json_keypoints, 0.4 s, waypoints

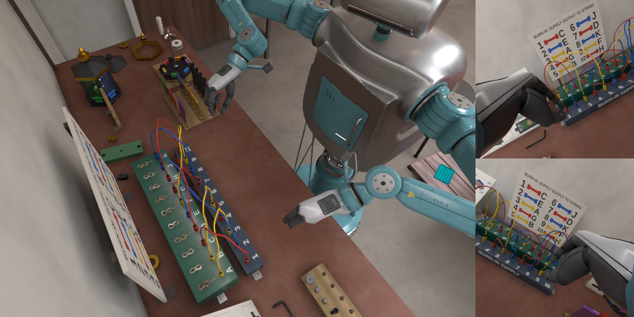R 479 -164 221, 31 25 -92, 95 -2 32, 10, tips 15 29 124, 15 64 125, 6 44 74. L 486 217 194, 28 -30 -91, -96 0 -29, 9, tips 15 -30 124, 16 -64 125, 6 -44 74. Base. Camera 745 401 890, -28 -48 -83, -85 52 -2
{"right": {"points": [442.1, -194.7, 330.6, 465.2, -164.1, 215.9, 493.7, -164.6, 225.4], "thumb": [14.9, 28.9, 124.0], "index": [15.4, 64.0, 125.3], "middle": [6.4, 44.1, 74.3]}, "left": {"points": [452.8, 252.5, 303.3, 472.4, 216.5, 189.6, 500.2, 216.6, 198.1], "thumb": [15.4, -29.9, 123.9], "index": [15.6, -64.2, 125.4], "middle": [6.2, -43.8, 74.4]}, "base": [0.0, 0.0, 0.000]}

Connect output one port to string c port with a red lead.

{"right": {"points": [433.6, -257.5, 326.0, 458.0, -221.7, 213.1, 486.3, -221.8, 223.2], "thumb": [14.7, 28.4, 124.0], "index": [15.5, 64.5, 125.2], "middle": [6.3, 43.9, 74.1]}, "left": {"points": [439.8, 252.5, 321.7, 462.6, 216.2, 208.6, 490.1, 215.8, 218.0], "thumb": [15.6, -30.6, 123.9], "index": [15.4, -64.0, 125.4], "middle": [6.1, -43.5, 74.1]}}
